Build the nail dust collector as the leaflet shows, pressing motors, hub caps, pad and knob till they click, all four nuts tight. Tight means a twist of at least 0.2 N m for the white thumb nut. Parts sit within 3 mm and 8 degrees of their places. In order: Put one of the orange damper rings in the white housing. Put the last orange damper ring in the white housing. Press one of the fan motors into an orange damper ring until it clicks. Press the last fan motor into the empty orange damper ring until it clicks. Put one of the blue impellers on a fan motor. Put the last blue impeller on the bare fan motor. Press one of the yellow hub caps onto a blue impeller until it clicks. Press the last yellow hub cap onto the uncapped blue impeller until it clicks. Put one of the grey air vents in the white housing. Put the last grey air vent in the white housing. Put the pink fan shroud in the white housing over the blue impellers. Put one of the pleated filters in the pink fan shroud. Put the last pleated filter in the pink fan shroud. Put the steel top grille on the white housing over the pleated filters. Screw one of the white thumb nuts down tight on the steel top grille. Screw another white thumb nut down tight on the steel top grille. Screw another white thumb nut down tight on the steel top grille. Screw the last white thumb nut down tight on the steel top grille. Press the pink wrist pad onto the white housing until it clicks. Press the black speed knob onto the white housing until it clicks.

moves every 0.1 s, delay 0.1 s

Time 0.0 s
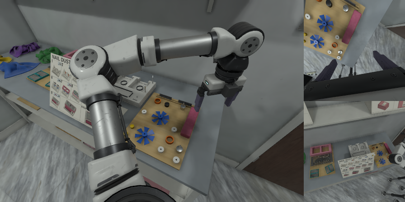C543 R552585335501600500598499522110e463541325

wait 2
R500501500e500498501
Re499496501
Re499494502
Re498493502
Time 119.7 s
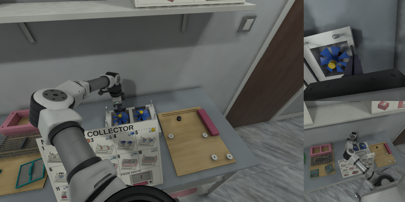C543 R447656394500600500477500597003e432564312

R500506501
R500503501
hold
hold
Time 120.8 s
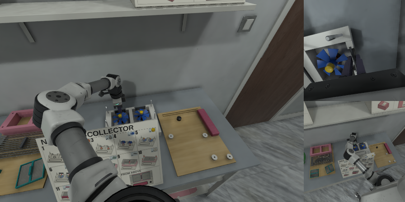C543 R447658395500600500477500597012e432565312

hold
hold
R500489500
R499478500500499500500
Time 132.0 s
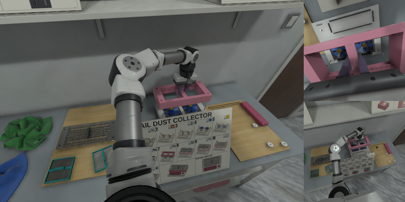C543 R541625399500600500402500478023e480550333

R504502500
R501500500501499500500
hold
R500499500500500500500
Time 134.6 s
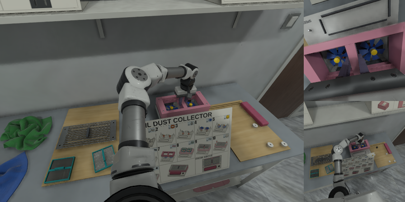C543 R544647398500600500402500478023e484562336

R500504500
hold
hold
hold
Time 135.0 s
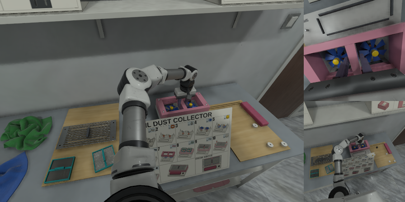C543 R544648398500600500402500478033e484562336

hold
R500489500
R498478499
R490469496
R478468490499499500489
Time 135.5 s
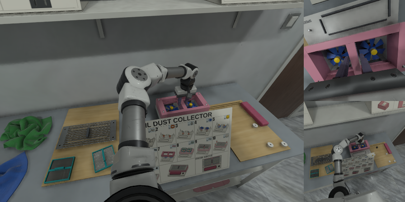C543 R544642398500600500402500478033e482558335

R464478484499498500500e465473486
R453491479500498500500
R448499476500498500500
R448499476499498500500e448495478
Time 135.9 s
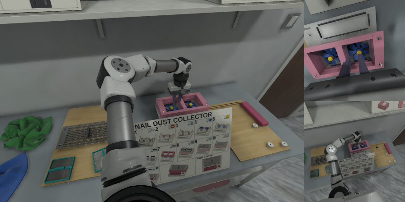C543 R531634392500600500403500476022e470549330

R448499476499497500500e450499477
R448501477499497500500e450503474
R448502477500498500500e453505472
R448505476499498500500e457504470
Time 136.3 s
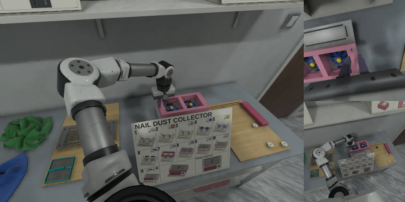C543 R509634382500600500404500473022e449547320

R448507477499497500500
R448508477500497500500
R449508477500497500500
R449508476
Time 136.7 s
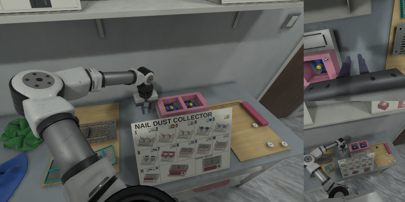C543 R485637371500600500405501469022e429547303

R449509477499498500500
R449509477500497500500
R449509476500497500500e474508461
R450508474500498500500e473515458
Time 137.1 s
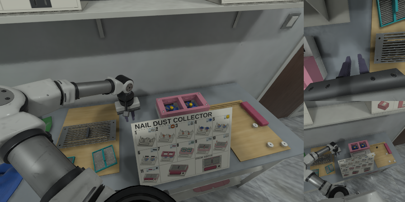C543 R463641361500600500406501465022e418548287

R453509470500498500500e477512457
R457509465500497501500
R467509457499497500500
R477508450499497500500
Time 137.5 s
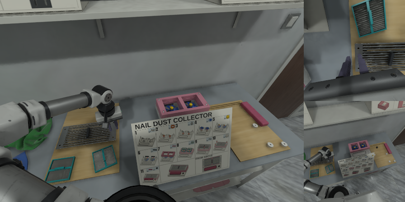C543 R444645348500600500407500462022e410550269

R486508448
R492507450500498500500e494501452
R496506460500498500500e494512459
R498505472e496511470
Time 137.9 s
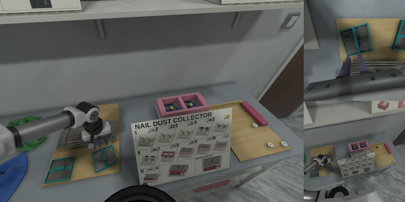C543 R439648327500600500409500459022e407550249

R499503486
R500501495
hold
hold
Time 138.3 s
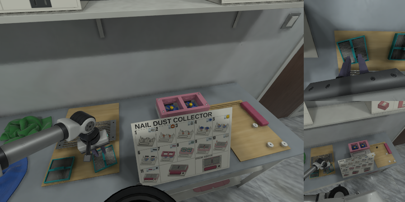C543 R438648321500600500409500459022e407551245

hold
R501507500
R501514499500499500500
R501518499
R501519500
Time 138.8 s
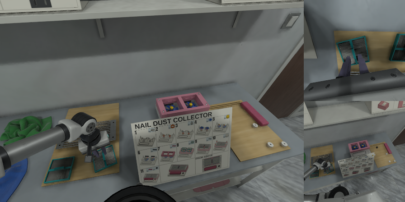C543 R439652321500600500409500458022e407554247

R502518500
R501514500
R500508500
R500503500
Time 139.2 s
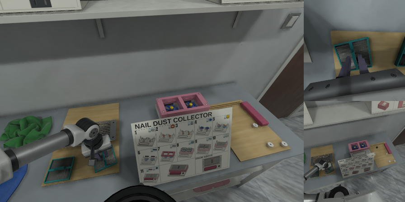C543 R439659321500600500409500458022e406558249

hold
R500500500500500500478
hold
hold
hold
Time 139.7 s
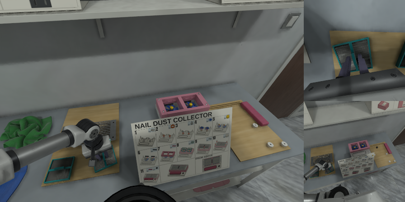C543 R439659321500600500409500458021e406558249

hold
hold
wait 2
R500489500
R500478501
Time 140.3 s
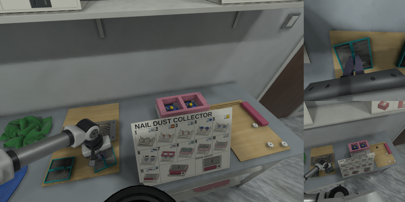C543 R439659321500600500409500458007e406557248

R500466508500498500500
R501462517500496500500
R502470534500492500500
R505483548500488500500
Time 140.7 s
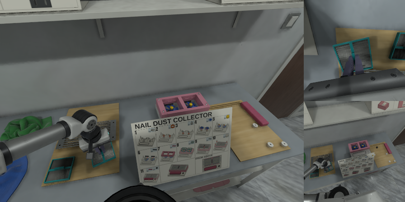C543 R439647325500600500410500455007e407551248

R511490555500486500500
R517491553500486500500
R528490546500486501500
R537490539500486501500
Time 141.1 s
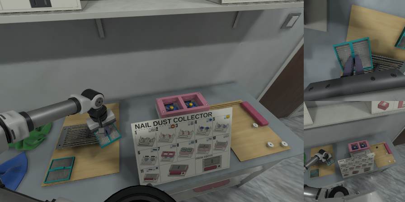C543 R443641345500600500420500440007e410551267

R544490532500486500500
R548490527500486500500
R551490524501486500500
R552490523501486500500
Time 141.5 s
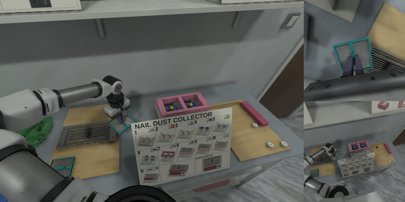C543 R464636361500600500436500423007e419549290

R551490522500486500500
R551491522500486500500
R552492522500486500500e530501536
R552493522500486500500
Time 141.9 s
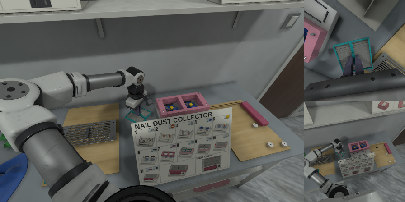C543 R485632370500600500453500412007e431548306

R551494522500486500500
R552496523501486500500
R552497523501486500500
R552498523501486500500
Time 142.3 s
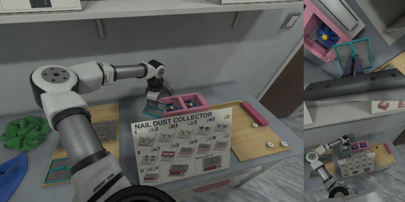C543 R504630379500600500470500405007e443548316

R552498522500486500500
R553497522500486500500
R552497523501486500500
R552498523501486500500
